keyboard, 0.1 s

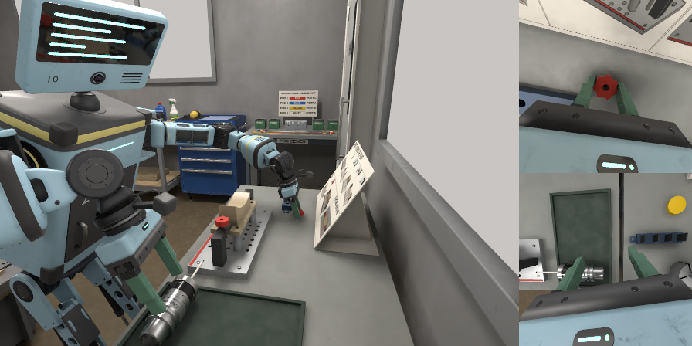R -158 316 380, 39 92 -2, -3 -1 -100, 78. L 139 494 991, 31 95 -7, -22 0 -98, 38. Base. Camera 508, -1 32 95, 100 2 0

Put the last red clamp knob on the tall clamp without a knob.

L> a1 r12 x38
